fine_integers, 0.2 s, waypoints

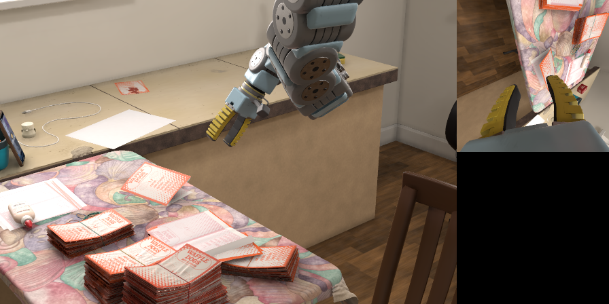R 644 -178 133, 26 51 -82, -14 86 49, 53. Camera -696 822 796, 73 -56 -39, -61 -79 -2
64423,-17826,13323,-957,27458,7587,5304

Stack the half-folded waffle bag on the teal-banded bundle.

67278,-14542,11523,-959,26561,8652,4823
